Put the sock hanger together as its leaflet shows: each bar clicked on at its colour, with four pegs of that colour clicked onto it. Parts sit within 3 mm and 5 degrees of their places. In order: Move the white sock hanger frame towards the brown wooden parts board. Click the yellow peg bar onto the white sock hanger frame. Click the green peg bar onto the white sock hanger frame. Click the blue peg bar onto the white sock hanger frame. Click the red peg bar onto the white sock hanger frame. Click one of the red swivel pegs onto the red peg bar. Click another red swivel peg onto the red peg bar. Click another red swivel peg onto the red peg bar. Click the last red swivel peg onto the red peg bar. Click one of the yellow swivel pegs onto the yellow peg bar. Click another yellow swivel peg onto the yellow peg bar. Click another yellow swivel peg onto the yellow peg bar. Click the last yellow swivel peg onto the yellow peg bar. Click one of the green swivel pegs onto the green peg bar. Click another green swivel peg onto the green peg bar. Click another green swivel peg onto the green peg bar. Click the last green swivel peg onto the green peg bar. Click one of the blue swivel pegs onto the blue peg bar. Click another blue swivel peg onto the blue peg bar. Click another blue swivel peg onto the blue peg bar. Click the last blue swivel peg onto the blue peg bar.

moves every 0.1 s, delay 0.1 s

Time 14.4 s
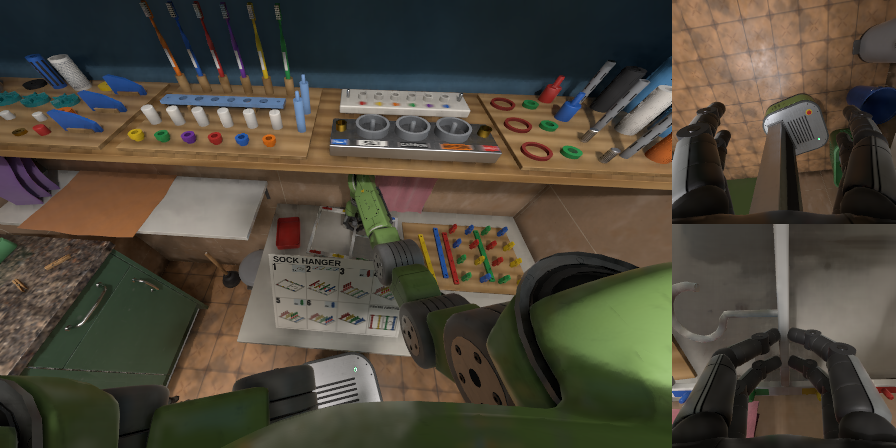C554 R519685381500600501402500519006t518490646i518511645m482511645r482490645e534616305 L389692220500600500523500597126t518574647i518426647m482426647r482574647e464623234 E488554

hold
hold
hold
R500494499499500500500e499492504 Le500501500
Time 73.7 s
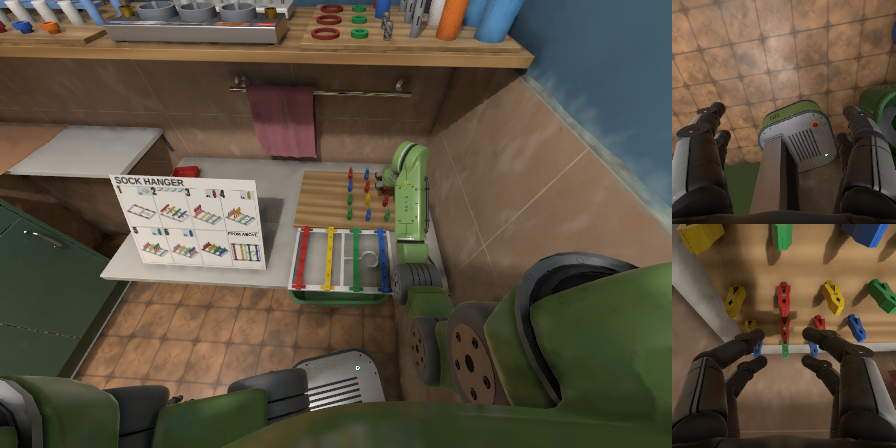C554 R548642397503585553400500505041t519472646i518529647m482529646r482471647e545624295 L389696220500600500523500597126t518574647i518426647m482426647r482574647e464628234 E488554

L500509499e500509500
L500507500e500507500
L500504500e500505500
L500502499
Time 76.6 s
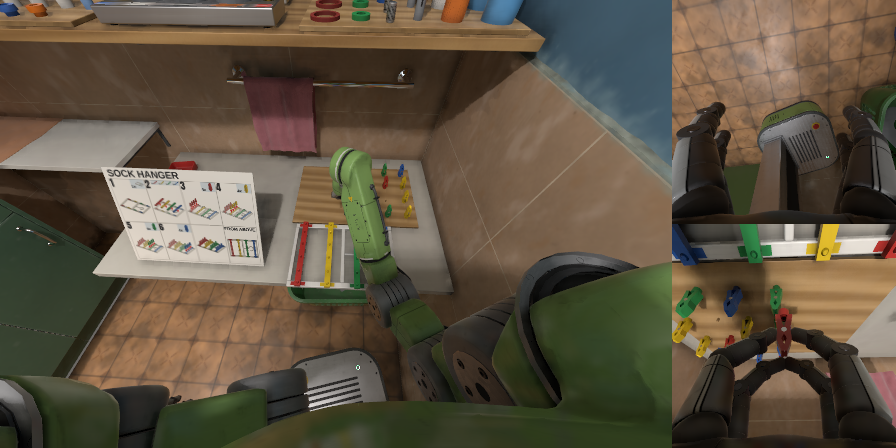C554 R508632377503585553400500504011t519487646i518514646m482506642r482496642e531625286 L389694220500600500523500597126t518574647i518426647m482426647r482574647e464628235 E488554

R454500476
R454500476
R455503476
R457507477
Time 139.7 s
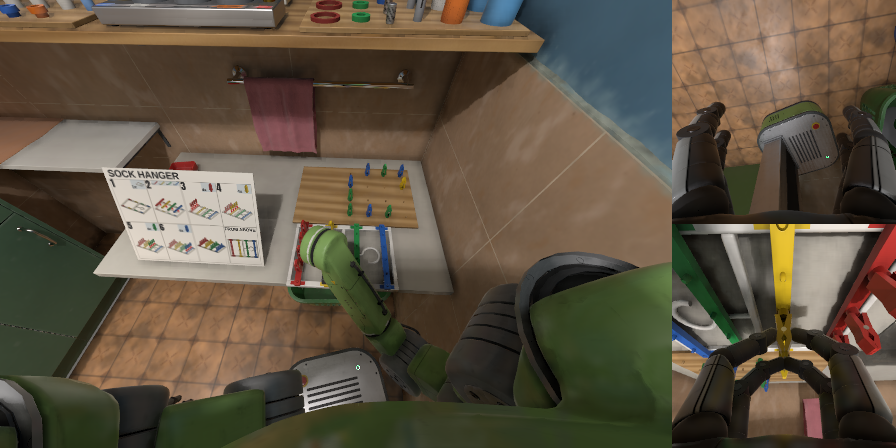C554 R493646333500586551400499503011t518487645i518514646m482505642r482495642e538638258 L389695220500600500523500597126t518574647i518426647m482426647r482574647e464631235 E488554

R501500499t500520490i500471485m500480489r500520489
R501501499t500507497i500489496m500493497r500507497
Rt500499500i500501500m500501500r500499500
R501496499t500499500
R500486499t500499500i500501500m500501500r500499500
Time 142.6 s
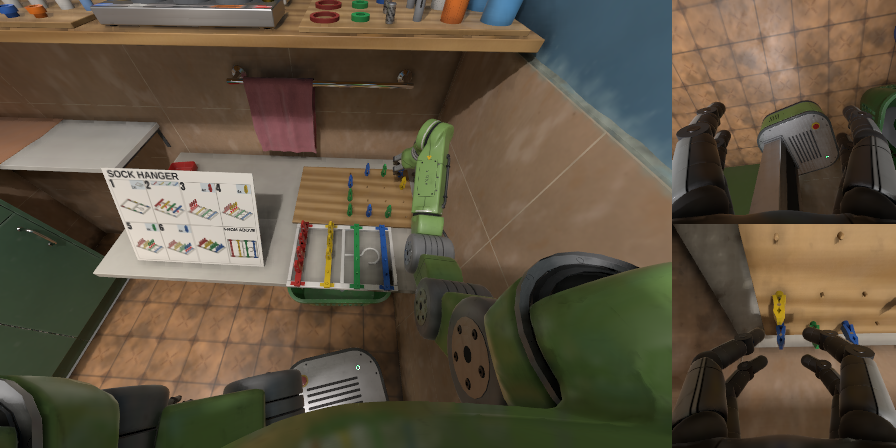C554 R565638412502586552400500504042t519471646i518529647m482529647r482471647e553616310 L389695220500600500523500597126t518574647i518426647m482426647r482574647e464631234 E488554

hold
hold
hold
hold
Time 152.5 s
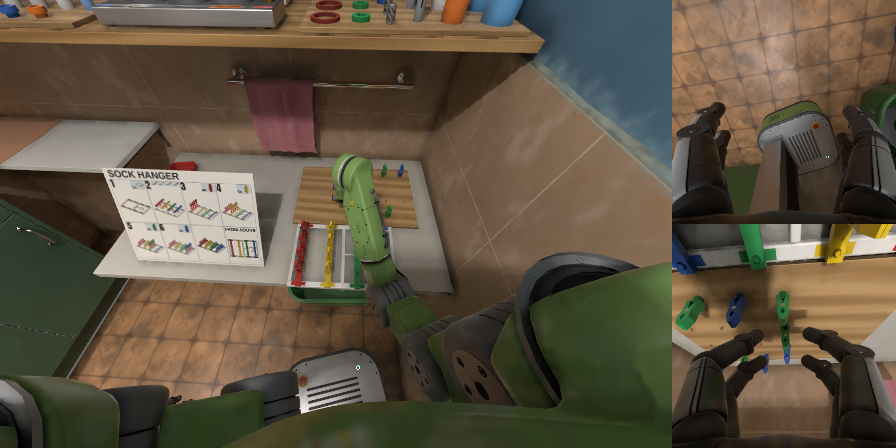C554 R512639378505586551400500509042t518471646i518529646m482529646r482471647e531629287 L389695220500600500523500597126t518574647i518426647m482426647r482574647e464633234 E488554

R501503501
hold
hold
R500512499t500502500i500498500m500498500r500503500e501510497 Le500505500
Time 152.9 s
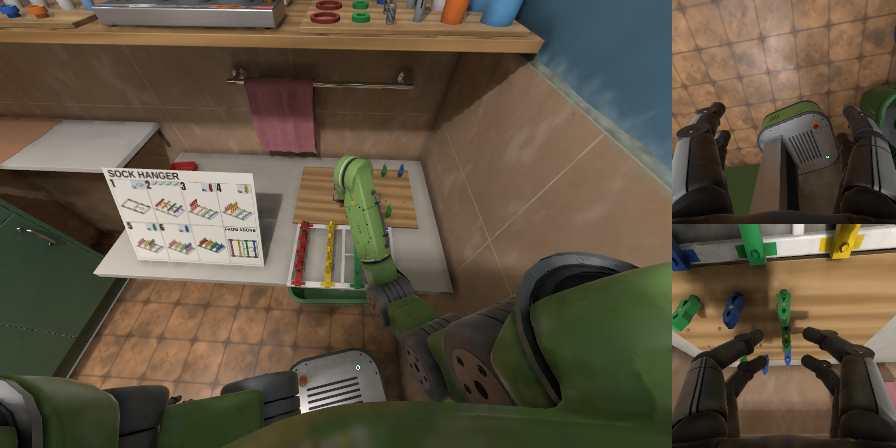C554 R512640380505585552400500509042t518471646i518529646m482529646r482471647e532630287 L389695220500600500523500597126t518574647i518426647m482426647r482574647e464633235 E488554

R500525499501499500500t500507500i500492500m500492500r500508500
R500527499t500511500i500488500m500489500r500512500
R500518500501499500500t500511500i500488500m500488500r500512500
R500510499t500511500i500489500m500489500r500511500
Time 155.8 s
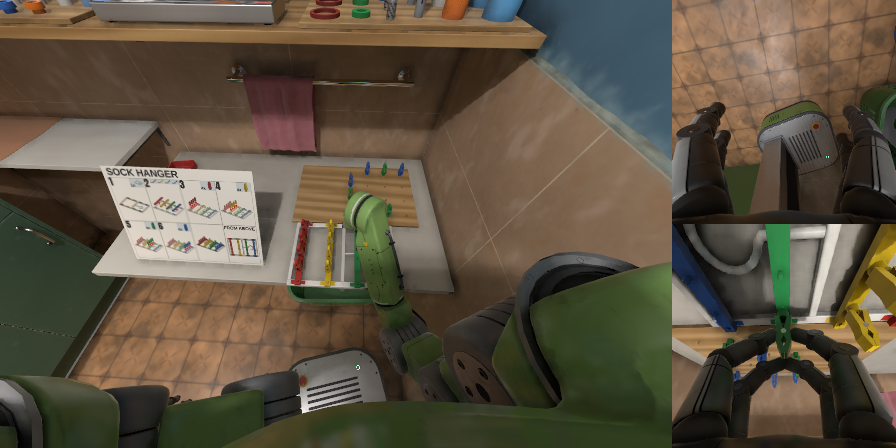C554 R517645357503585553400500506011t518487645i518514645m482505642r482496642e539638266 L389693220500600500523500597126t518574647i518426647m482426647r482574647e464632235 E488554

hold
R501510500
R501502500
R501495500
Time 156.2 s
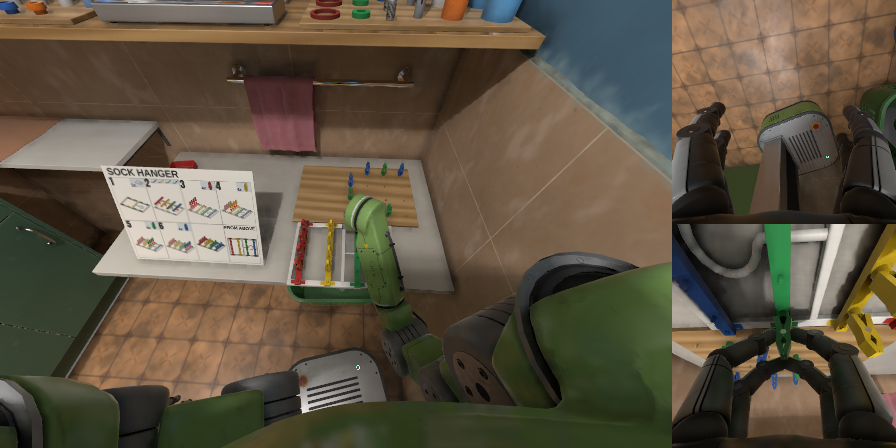C554 R517647357503584554400500506011t518487645i518513645m482505642r482496642e539639266 L389693220500600501523499597126t518574647i518426647m482426647r482574647e464632235 E488554

R501494500
hold
hold
hold
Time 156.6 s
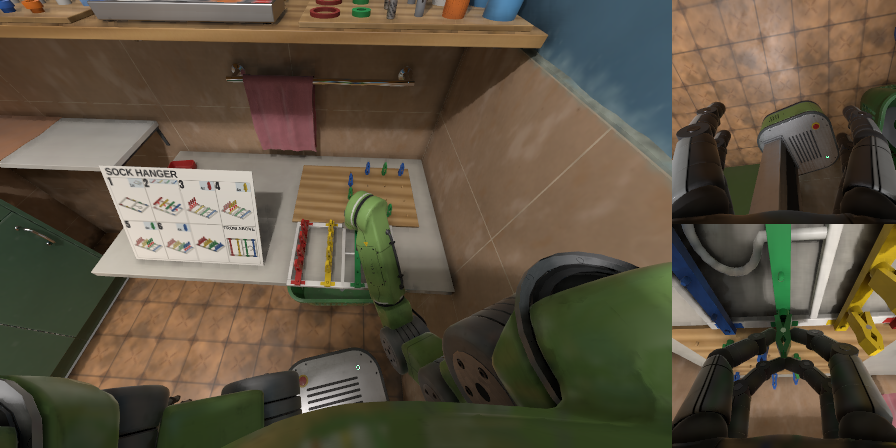C554 R517645356503585553400500506011t518487645i518513645m482505642r482496642e539638266 L389693220500600500523500597126t518574647i518426647m482426647r482574647e464632234 E488554

hold
hold
R500500499t500519491i500472485m500479489r500521488
R500502499t500507498i500490497m500493497r500507497
R500501499t500499500i500501500m500501500r500499500
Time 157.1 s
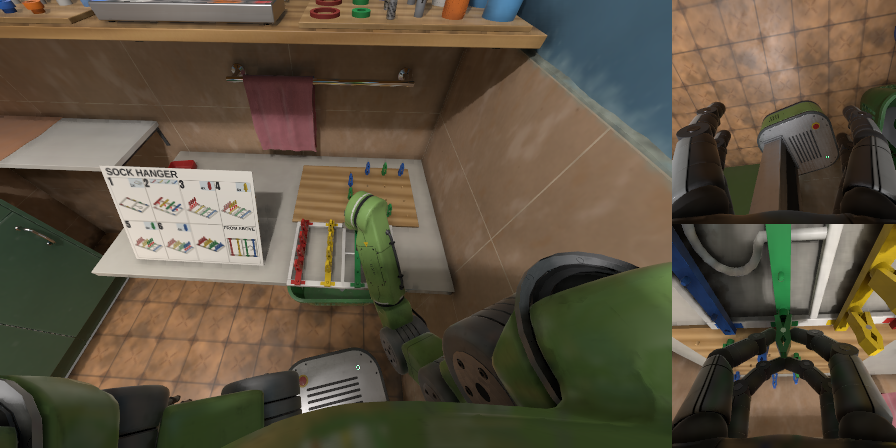C554 R517645356503585553400500506011t518486645i518513645m482505642r482496642e539638266 L389693220500600500523500597126t518574647i518426647m482426647r482574647e464632235 E488554

R500496499
R500486499t500499499i500501499m500501499r500499499
R502477500t500498499i500502499m500502499r500499499
R510476506t500494500i500506500m500508501r500493501
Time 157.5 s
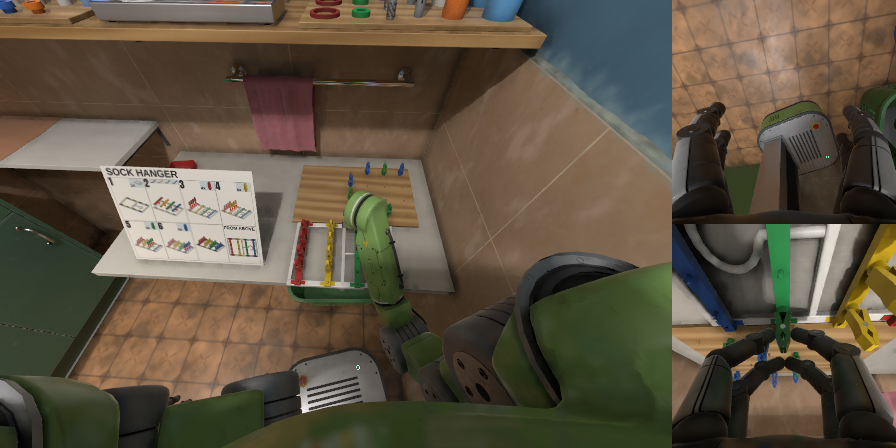C554 R517643356503585553400500506015t518484646i518515646m482508643r482493643e538637267 L389693220500600500523500597126t518574647i518426647m482426647r482574647e464632235 E488554

R521479514t500488501i500512501m500516503r500483503
R531486522i500511501m500517503r500482503
R536492526t500494501m500513503r500486503
R538498527
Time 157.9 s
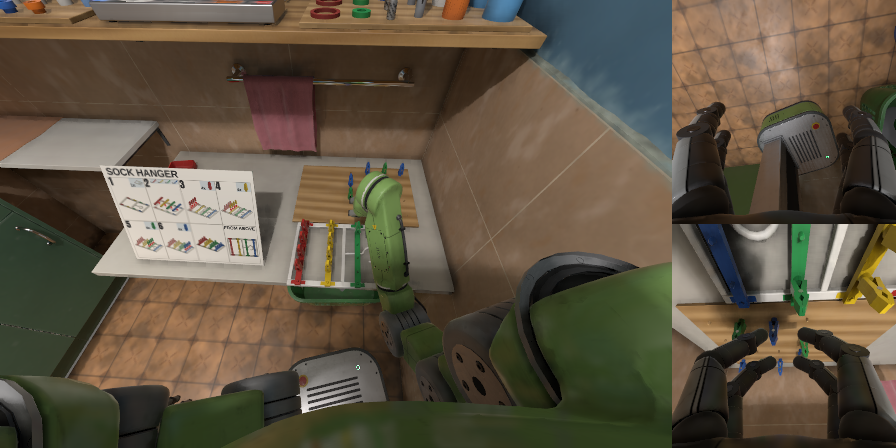C554 R525635362503585553400500506035t518474646i518525646m482521645r482480645e538634275 L389693220500600500523500597126t518574647i518426647m482426647r482574647e464632235 E488554

R538500526500499500500r500496501
R536502524t500499500i500501500m500502500
R531505521
R522508514r500499500
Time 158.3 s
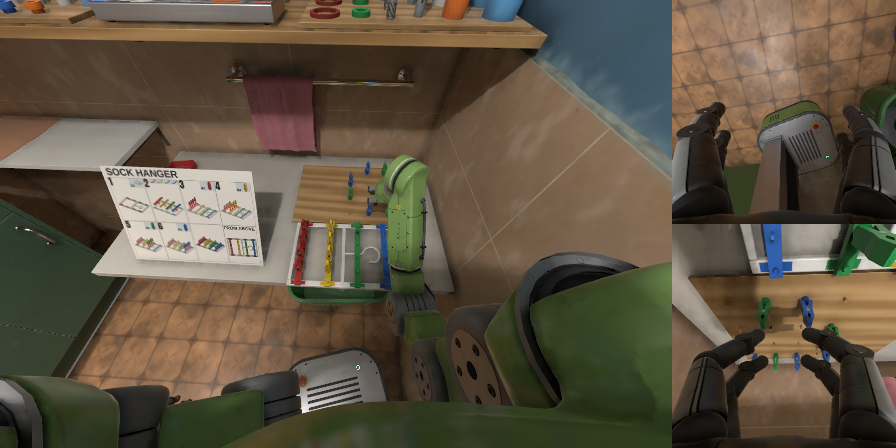C554 R540635373502585552400500505041t518472647i518528646m482528647r482472647e543632283 L389693220500600500523500597126t518574647i518426647m482426647r482574647e464632235 E488554

R513510508
R505506503
R501502500
hold
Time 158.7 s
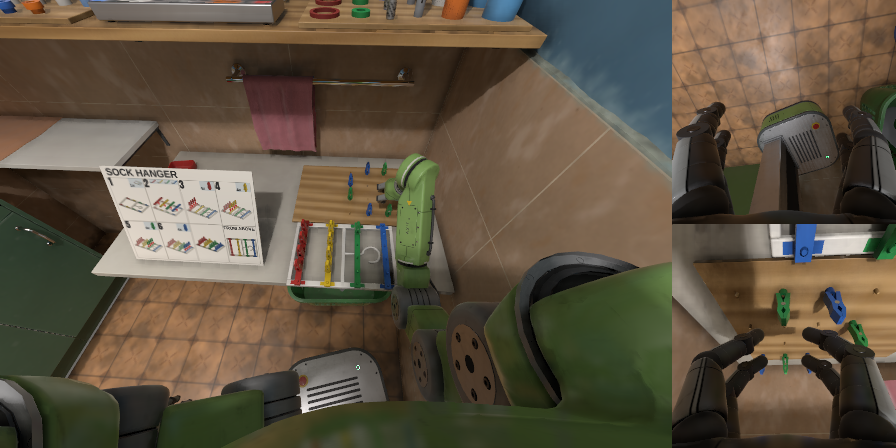C554 R546638378502585552400500505042t518471647i518528646m482529646r482471647e545632284 L389693220500600500523500597126t518574647i518426647m482426647r482574647e464632235 E488554

hold
hold
hold
R500499498
hold
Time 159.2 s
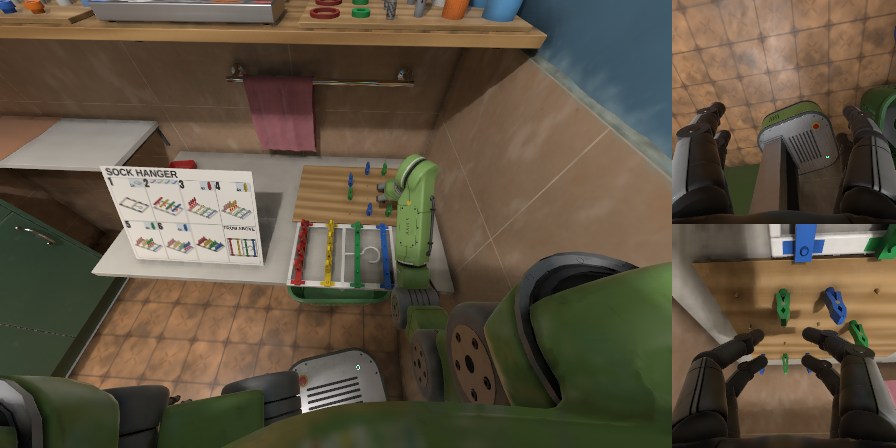C554 R546639378503585553400500505042t518471647i518528646m482529646r482471647e545632284 L389693220500600500523500597126t518574647i518426647m482426647r482574647e464632235 E488554

hold
hold
R500512499t500505500i500495500m500495500r500506500
R500524499499499500500t500511500i500490500m500489500r500511500
R500526499t500512500i500489500m500488500r500512500
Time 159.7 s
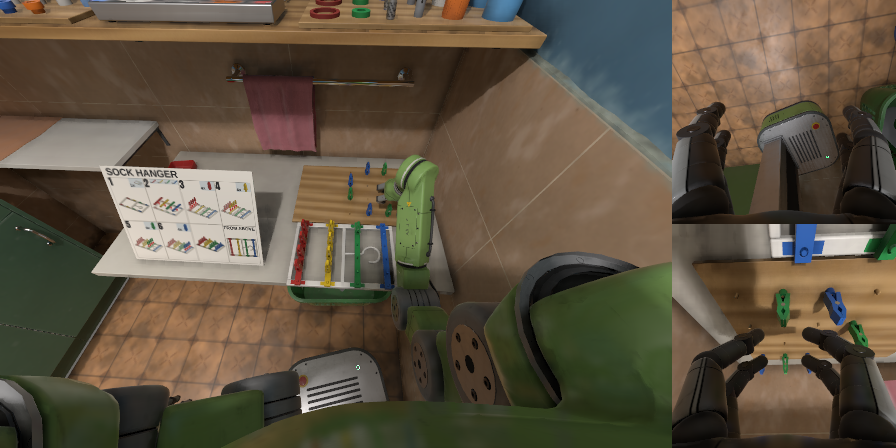C554 R546640378503585553400500505040t518472646i518528646m482528646r482473647e545633283 L389693220500600500523500597126t518574647i518426647m482426647r482574647e464632235 E488554

R501519499t500512500i500489500m500488500r500513500
R500511498t500505500i500491500m500495500r500506500
R500501498t500505500i500496500m500495500r500505500
R500488499t500506498i500493498m500493498r500507497
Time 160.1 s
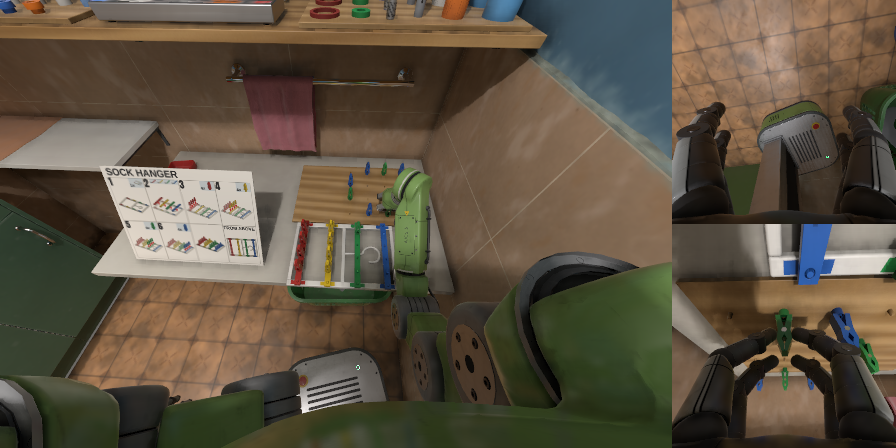C554 R546649378502586552400500504015t518485647i518516647m482515647r482486647e545636280 L389693220500600500523500597126t518574647i518426647m482426647r482574647e464632235 E488554

R500476499t500516492i500479490m500480490r500521489
R498464498t500523487i500467481m500471482r500530481
R495458494t500520489i500470483m500479487r500522487
R486461483t500519490i500471484m500481489r500519489
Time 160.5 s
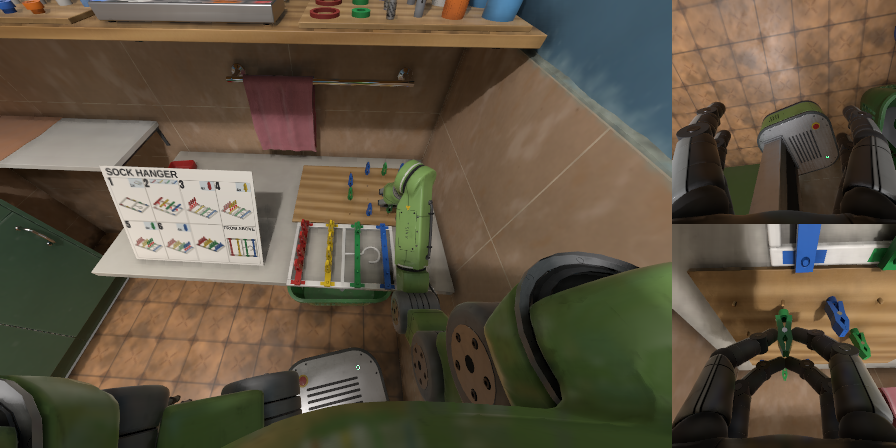C554 R546640377502585552400500504011t518488646i518515646m482506643r482496643e545633283 L389693220500600500523500597126t518574647i518426647m482426647r482574647e464632235 E488554

R476471472i500470484m500480489r500520489
R470483465t500520490i500469483m500479488r500521488
R467492462
R466498461
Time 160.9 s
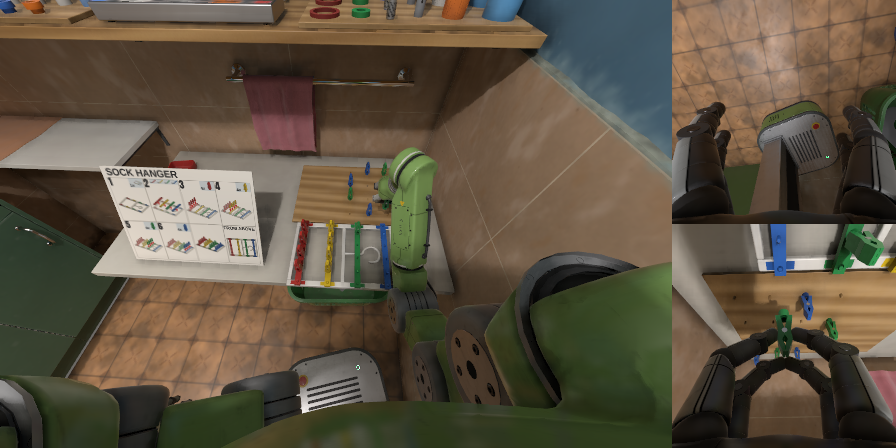C554 R538628368502585552400500504011t518488646i518515646m482506643r482496643e542630282 L389693220500600500523500597126t518574647i518426647m482426647r482574647e464632235 E488554

R466502462
R467508463500500500500
R469515465
R477523473
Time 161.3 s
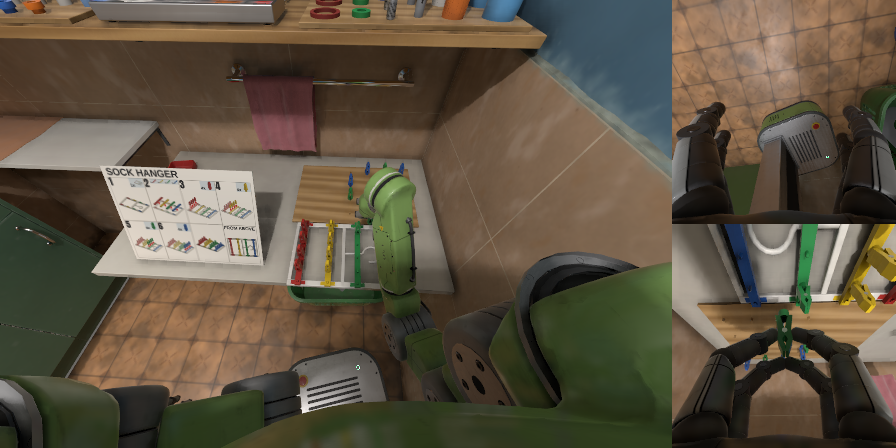C554 R524628352503585553400500505011t518488646i518515646m482506643r482496643e539632270 L389693220500600500523500597126t518574647i518426647m482426647r482574647e464632235 E488554

R486529483
R493528491
R498521497
R500511499
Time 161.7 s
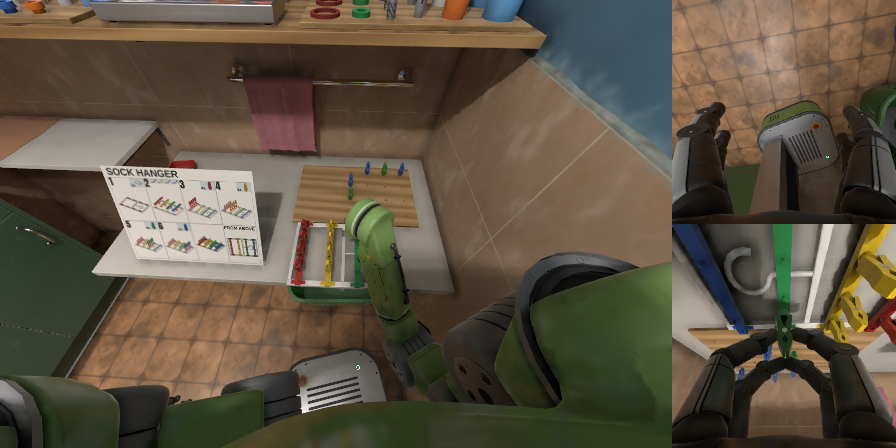C554 R517639344503585553400500505011t518488646i518515646m482506643r482496643e541638261 L389693220500600500523500597126t518574647i518426647m482426647r482574647e464632235 E488554

hold
R501500499
hold
hold
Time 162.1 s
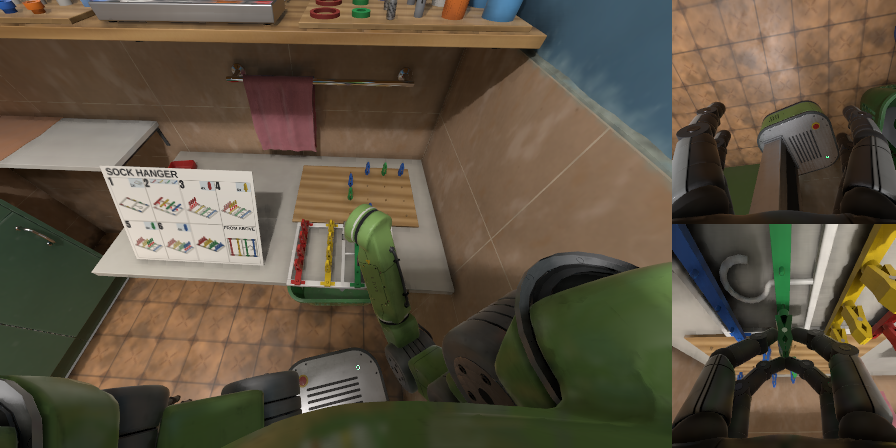C554 R517642344502585553400500504011t518488646i518515646m482506643r482496643e541639259 L389693220500600500523500597126t518574647i518426647m482426647r482574647e464632235 E488554

R501501500499499502500
R501502500498497503500
R501503500
R501505500
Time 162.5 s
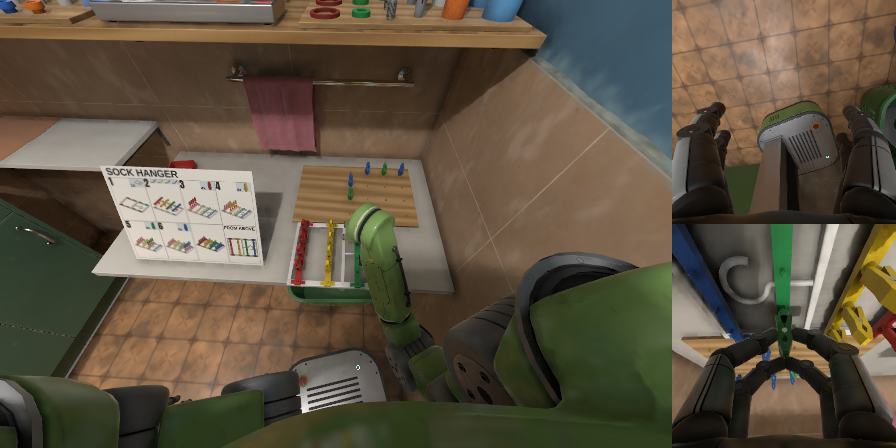C554 R517643344500586551400498503011t518488646i518515646m482506643r482496643e542639259 L389693220500600500523500597126t518574647i518426647m482426647r482574647e464632235 E488554

R501509500
R500511499
R500513499
R500515499
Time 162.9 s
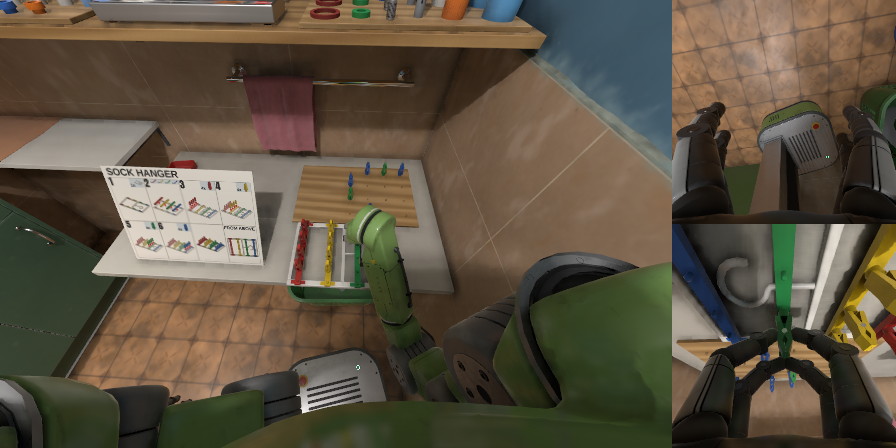C554 R517645345499586551400497502011t518488646i518515646m482506643r482496643e542640258 L389693220500600500523500597126t518574647i518426647m482426647r482574647e464632235 E488554

R500514500
R500510500t501521489m500478487r500522487
R500502500t501522488i500468482m500477486r500523486
R500495501t501523488i500467481m500476485r500524485
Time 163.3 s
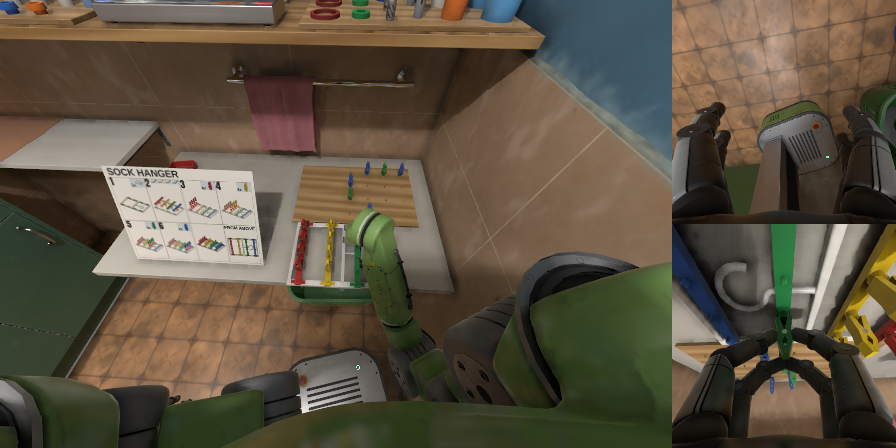C554 R517646345499586552400497502011t518488645i518515646m482506643r482496643e543640258 L389693220500600501523499597126t518574647i518426647m482426647r482574647e464632236 E488554

R500494501i500466480m500475484r500525484
hold
Rm500475485
R501497498i500467481r500524485
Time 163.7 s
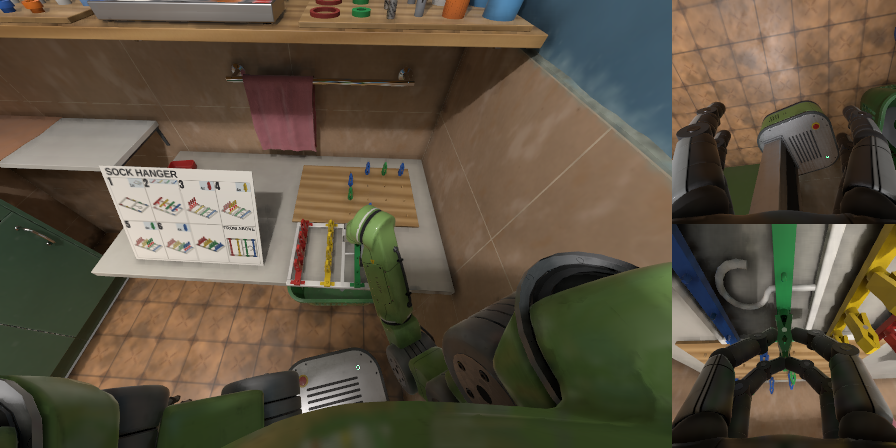C554 R517645344499586551400498502011t519488646i518514646m482506643r482496642e542640258 L389693220500600500523500597126t518574647i518426647m482426647r482574647e464632234 E488554

hold
hold
hold
R500501499t500518492i500474487m500481490r500518490
R500502499t500506498i500491497m500493497r500507497
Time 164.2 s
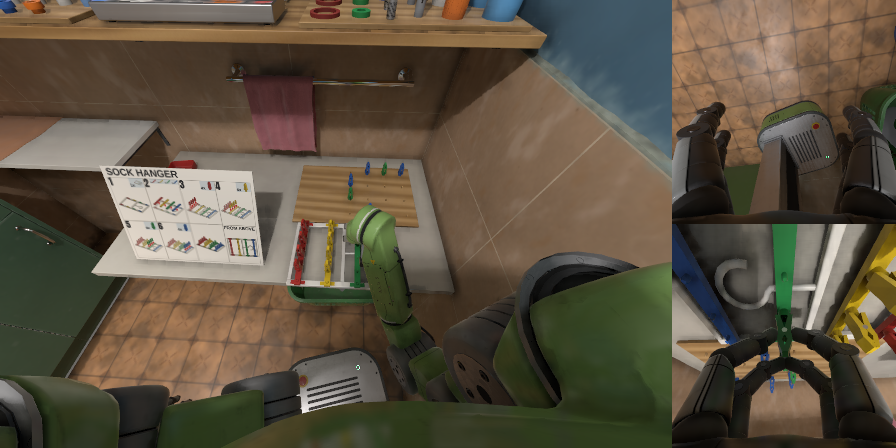C554 R517645344499586551400498502011t519488646i518514646m482506643r482496642e542640258 L389693220500600500523500597126t518574647i518426647m482426647r482574647e464632235 E488554

Rt500499500i500501500m500501500r500499500
R500496499i500501500
R500486499t500499499i500501499m500501499r500499499
R500478502t500499500i500502500m500501500r500498500
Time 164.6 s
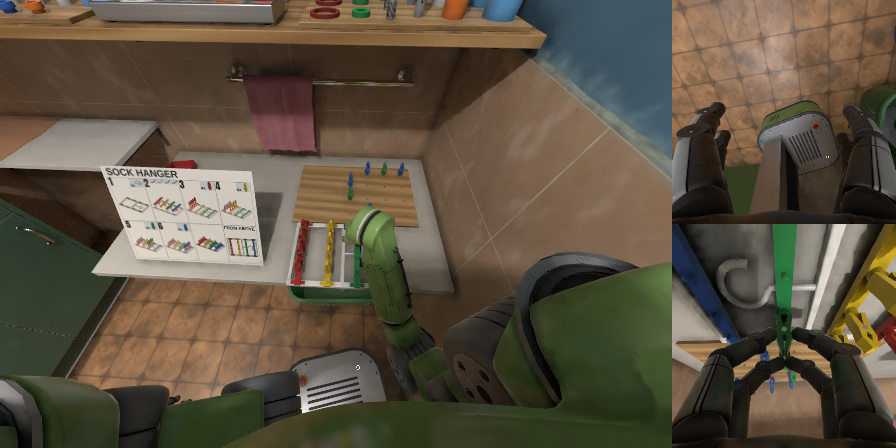C554 R517645344499586551400498502015t519485646i518516646m482508643r482494643e542640258 L389693220500600500523500597126t518574647i518426647m482426647r482574647e464632235 E488554

R499476514t500495500i500505500m500507501r500492501
R498480529500501500500t500488501i500511501m500515503r500483503
R497487543t500488501i500511501m500517503r500482503
R497494551501501499500t500492500m500513502r500486502
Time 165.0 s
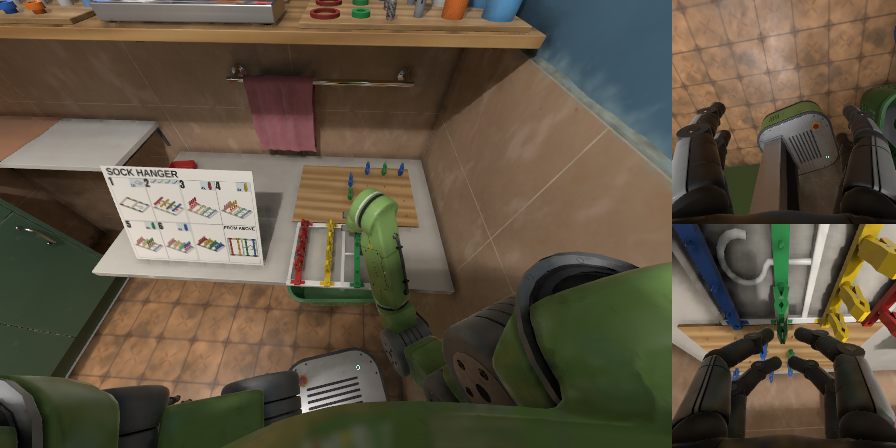C554 R516636350499586551400498502026t519480646i518521646m482515644r482486644e538636268 L389693220500600500523500597126t518574647i518426647m482426647r482574647e464632235 E488554

R497498553501501499500m500508501r500492501
R496498553501501499500
R496499553501501499500t500499500
R496500552502501500500r500499500
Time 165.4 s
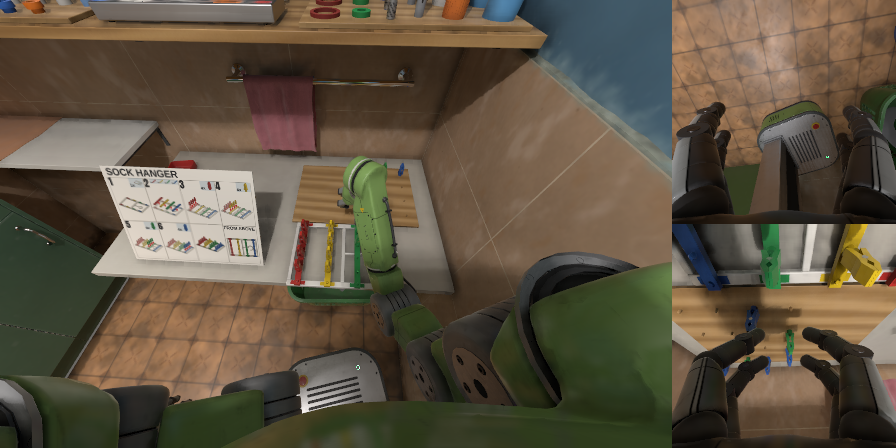C554 R515634372501586551400499504041t519472646i518529647m482528647r482472646e533631285 L389693220500600500523500597126t518574647i518426647m482426647r482574647e464632234 E488554

R496502548502501500500
R497504542502501500500
R498508531
R499511519
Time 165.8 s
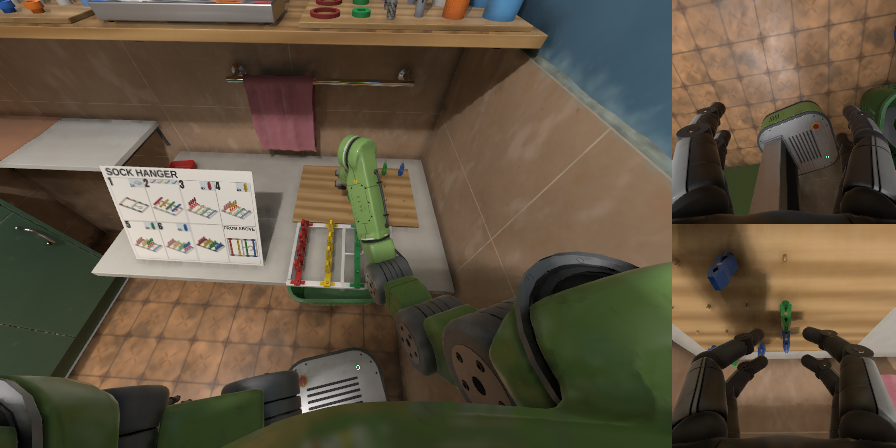C554 R513635391503586551400500505042t519471646i518529647m482528647r482472646e530624299 L389693220500600500523500597126t518574647i518426647m482426647r482574647e464632234 E488554

R500508507
R500503501
hold
hold
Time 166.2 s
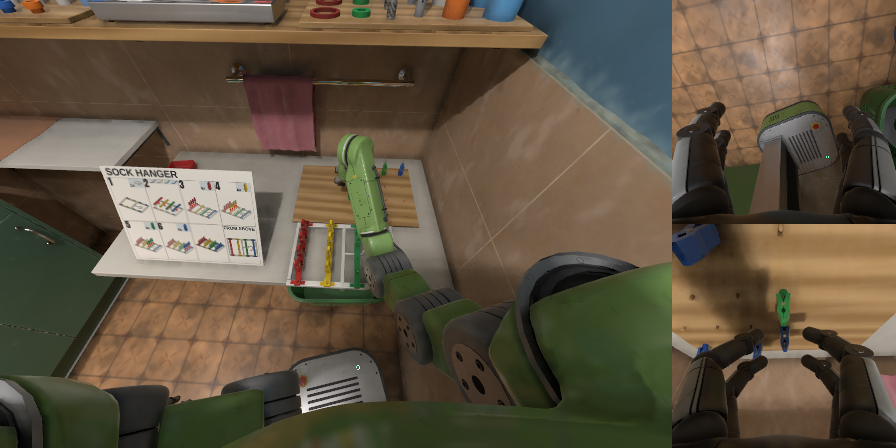C554 R513639398503585552400500506042t519471646i518529647m482529647r482472646e530623301 L389693220500600500523500597126t518574647i518426647m482426647r482574647e464632234 E488554

R500512499t500502500i500496500m500497500r500502500
R500525500t500508500i500491500m500492500r500508500
R500527499t500512500i500487499m500488500r500511500
R501520499501500500500t500512500i500487499m500488500r500511500
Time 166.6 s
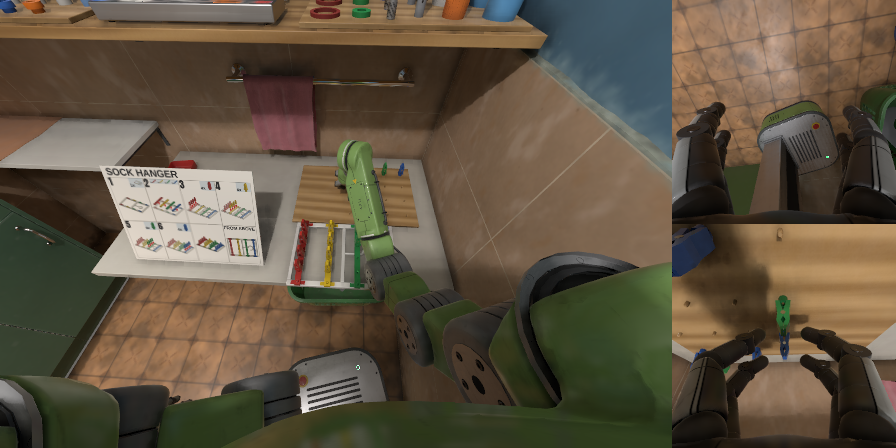C554 R513644398503585552400500506035t519474646i518525647m482526647r482474646e531625300 L389693220500600500523500597126t518574647i518426647m482426647r482574647e464632235 E488554

R501511499t500510500i500494500m500489500r500511500
R500502499t500505500i500495500m500495500r500505500
R500487499t500499500i500501500m500496500r500505500
R500475499t500509496i500485494m500487494r500512495
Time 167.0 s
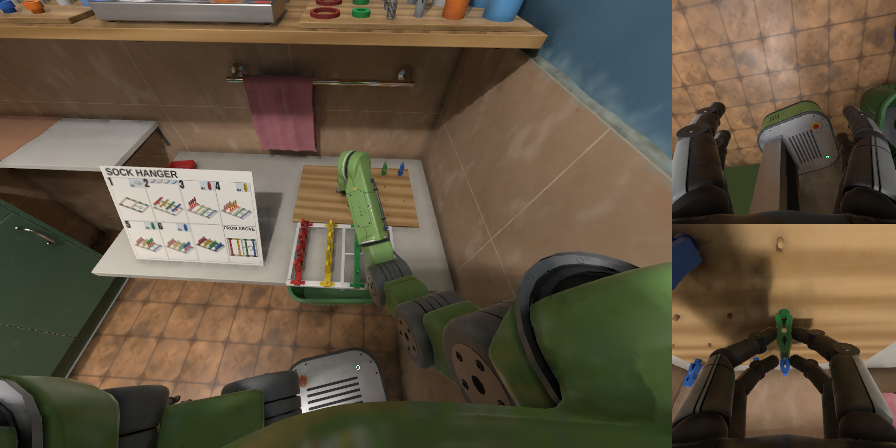C554 R513649398503585552400500506015t519486647i518516647m482513647r482486647e531627298 L389693220500600500523500597126t518574647i518426647m482426647r482574647e464632235 E488554

R500463497t500519490i500472486m500475486r500524487
R501458492t500524488i500468482m500473483r500526484
R502462478t500522489i500470483m500479487r500521487
R502470464i500469483m500478487r500522487
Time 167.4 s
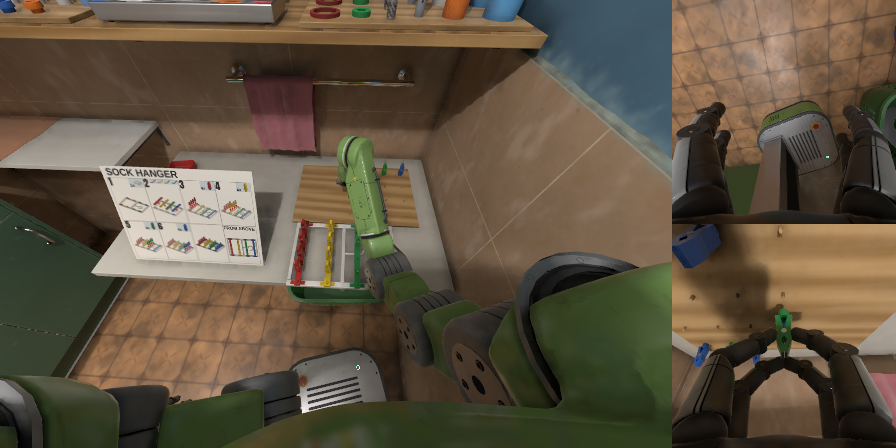C554 R513636397503585553400500505012t519487646i518514646m482505643r482494643e530623301 L389693220500600500523500597126t518574647i518426647m482426647r482574647e464632234 E488554

R503483454t500522489i500468483
R503492449
R503498447
R503500448
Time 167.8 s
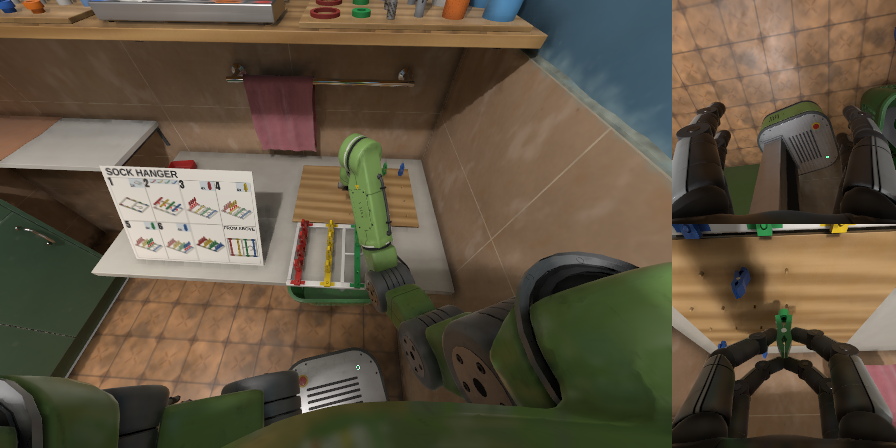C554 R513628382503585553400500505011t519487646i518514646m482504643r482494643e531626292 L389693220500600500523500597126t518574647i518426647m482426647r482574647e464632235 E488554

R503501448
R503501448
R503501447498499500500
R503503447
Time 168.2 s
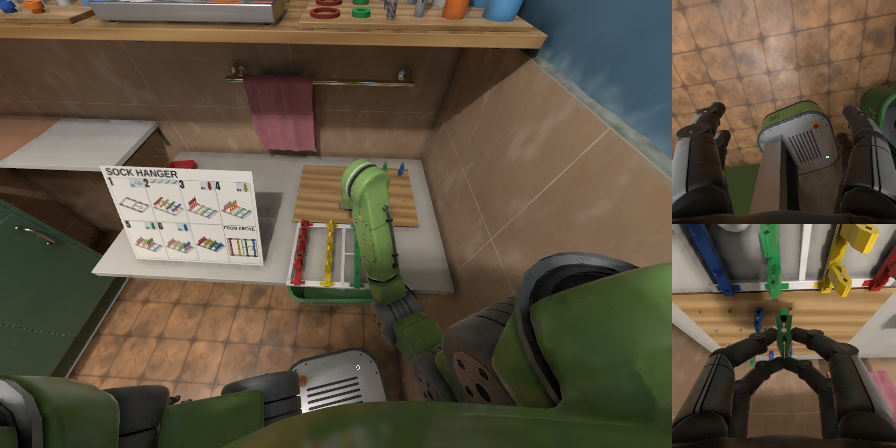C554 R514627361503584554400500505011t519487646i518514646m482504643r482494643e534631277 L389693220500600500523500597126t518574647i518426647m482426647r482574647e464632235 E488554

R503509449e520499451 Le500501500
R503516454
R503523466
R502528480
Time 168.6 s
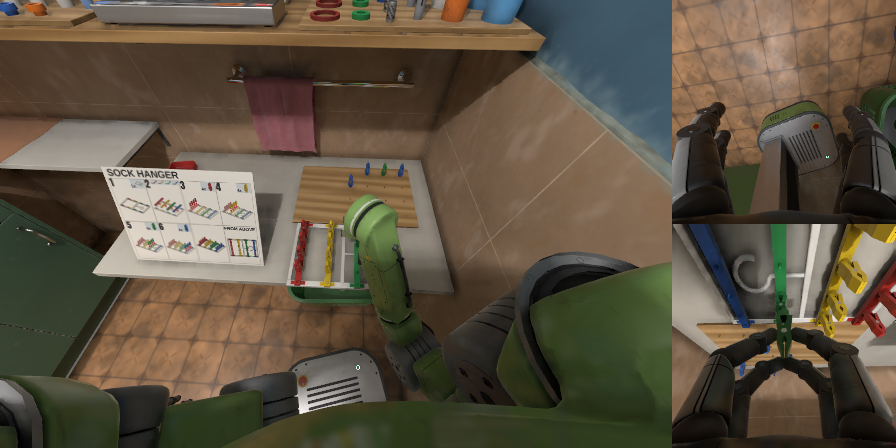C554 R516631337502585553400500504011t519487646i518514646m482504643r482494643e541633258 L389694220500600500523500597126t518574647i518426647m482426647r482574647e464633235 E488554

R501527492
R500521497
R500512499
hold
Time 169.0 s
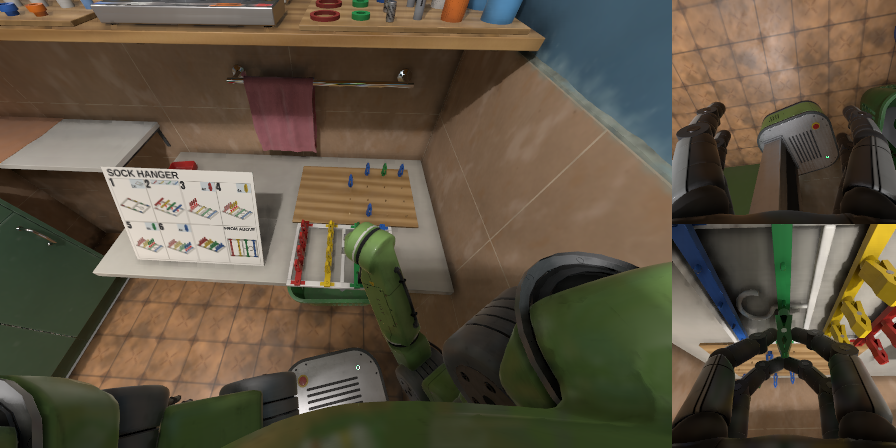C554 R516642332502585552400500504011t519487646i518514646m482504643r482494643e546638250 L389694220500600500523500597126t518574647i518426647m482426647r482574647e464633235 E488554

hold
hold
hold
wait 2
R501500500
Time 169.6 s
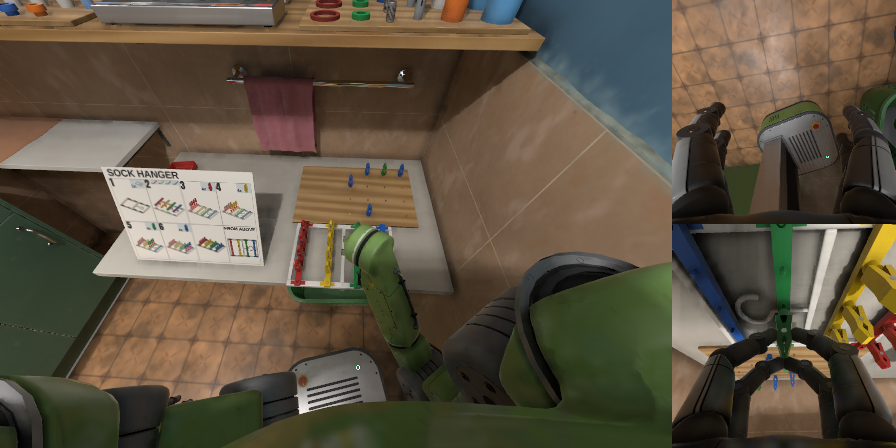C554 R516643332502585552400500504011t519487646i518514646m482504643r482494643e546638249 L389694220500600500523500597126t518574647i518426647m482426647r482574647e464633235 E488554

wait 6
R500500501501499500500
R500502501
R500504501501499499500
R500506500
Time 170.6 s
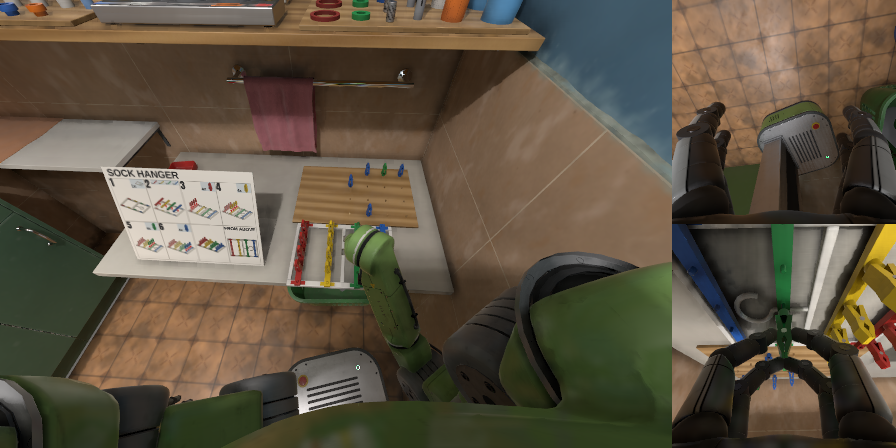C554 R516643333502585553400500504011t519487646i518514646m482504643r482494643e547639249 L389694220500600500523500597126t518574647i518426647m482426647r482574647e464633235 E488554

R500508500
R500511499
R501513499
R501515499
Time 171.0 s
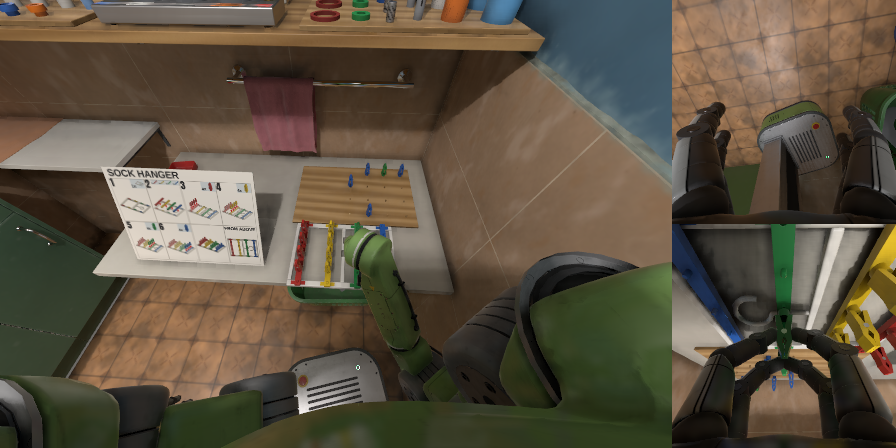C554 R516646333502584554400500503011t519487646i518514646m482504643r482494643e548640248 L389694220500600500523500597126t518574647i518426647m482426647r482574647e464633235 E488554

R501513501
R501509501
R501502501499500500500i500467482m500477486r500523486
R500494501
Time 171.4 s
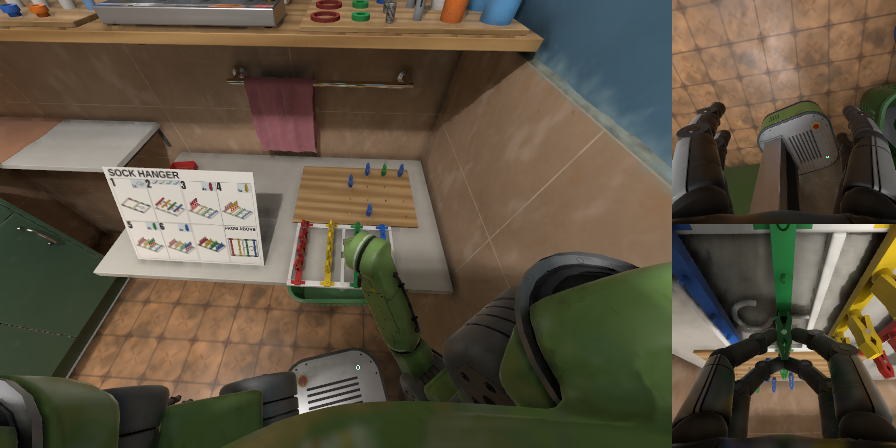C554 R516647333502584554400500503011t518487646i518514646m482504643r482494643e548640247 L389694221500600501523499597126t518574647i518426647m482426647r482574647e464633236 E488554

R500493501
hold
hold
Ri500468483m500478487r500522487
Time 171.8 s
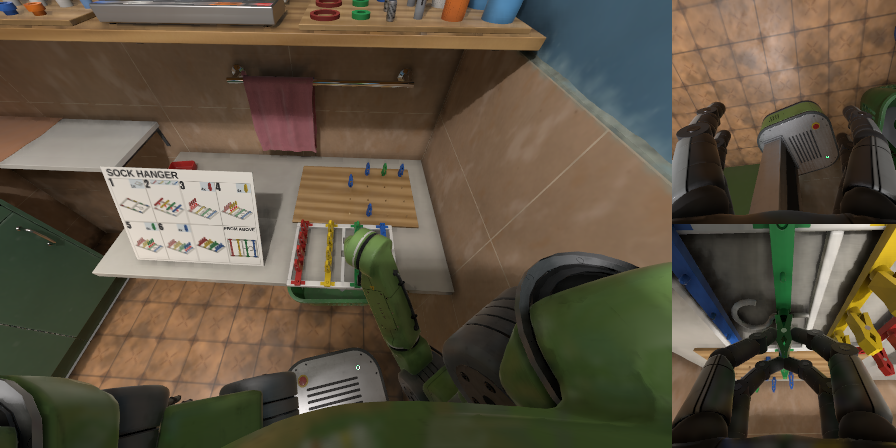C554 R516646333502585553400500503011t519487646i518514646m482504643r482494643e547639248 L389694220500600500523500597126t518574647i518426647m482426647r482574647e464633234 E488554

hold
R501499499
Rt500517492i500475488m500483491r500517491
R501501499t500506498i500491497m500494498r500506498
R500502499t500499500i500501500m500501500r500499500
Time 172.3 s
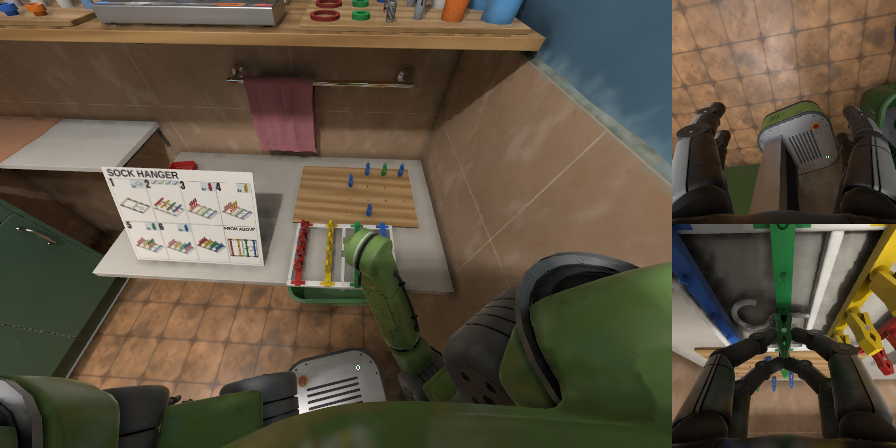C554 R516646333502585553400500503011t519487646i518514646m482504643r482494643e547639248 L389694220500600500523500597126t518574647i518426647m482426647r482574647e464633235 E488554

R500500499t500499500i500501500
R500496499t500499499i500501499m500501499r500499499
R500487499t500499499i500502499m500502499r500498499
R501478502t500495500i500505500m500508501r500493501
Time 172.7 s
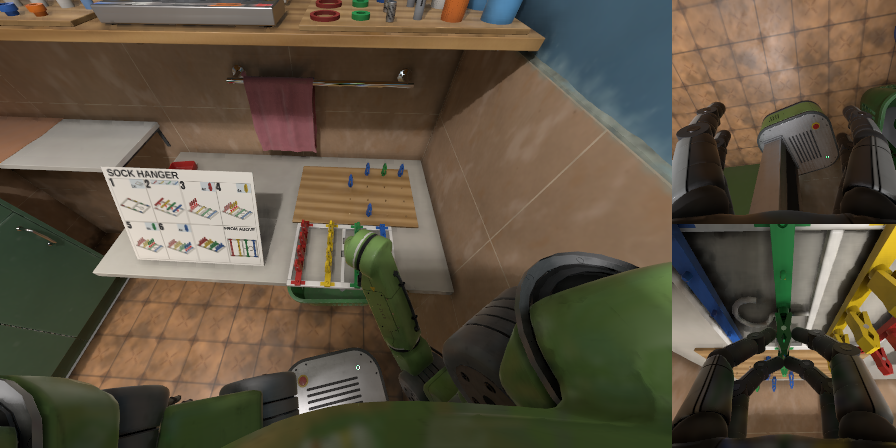C554 R516646333502585553400500503016t519485647i518516647m482506643r482492644e547639248 L389694220500600500523500597126t518574647i518426647m482426647r482574647e464633235 E488554

R505476514t500489500i500511500m500516502r500485502
R509480527t500489501i500511501m500518503r500483503
R513487539m500514502r500487502
R516493546t500496500r500492501
